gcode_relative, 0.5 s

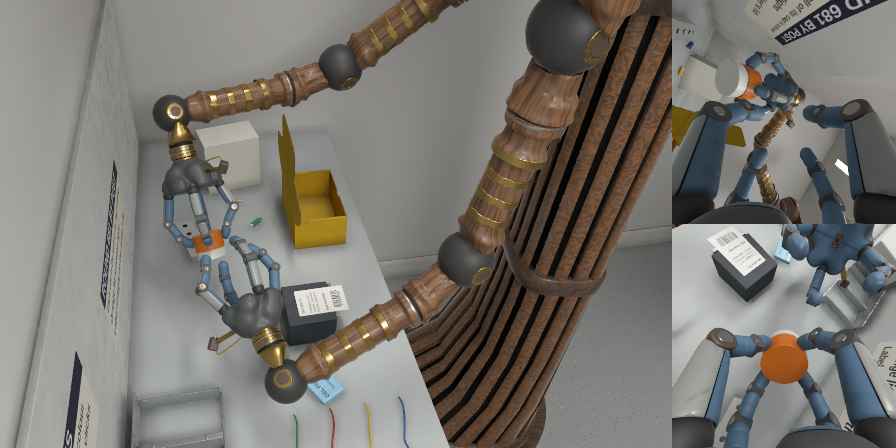R 702 106 186, -29 50 -81, 94 30 -14, 58, tips 0 -38 178, 39 0 178, 0 39 178, -39 0 178. L 631 223 238, 47 -81 35, 82 54 16, 79, tips 0 50 179, 50 0 179, 0 -49 179, -50 0 179. Base. Camera 448 1104 1100, -3 -76 -65, -100 -1 5

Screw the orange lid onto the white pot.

T1 G91 G1 X-4.0 Y4.4 Z24.1 A14.6 B-15.9 C21.7 S42.9
T1 M100 (index) -0.3 -1.0 -0.3
T2 G91 G1 X0.0 Y0.0 Z0.0 A0.0 B0.2 C-0.1 S80.0
